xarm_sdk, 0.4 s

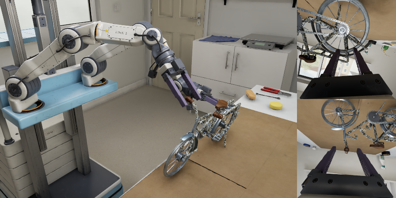R 942 61 280, 70 -7 -71, 5 100 -5, 70. L 959 324 150, 97 -7 -22, -3 92 -39, 44. Camera 1322 -588 623, -59 69 -42, 76 65 -2
right.set_servo_cartesian([942.1, 60.7, 280.0, -175.7, 44.6, -179.8])
right.set_gripper_position(740)
left.set_servo_cartesian([959.3, 323.6, 149.5, -119.1, 63.4, -120.2])
left.set_gripper_position(466)

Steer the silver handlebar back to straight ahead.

right.set_servo_cartesian([885.7, 67.0, 336.8, -175.7, 44.5, -179.8])
left.set_servo_cartesian([881.2, 330.4, 167.7, -119.0, 63.4, -120.2])
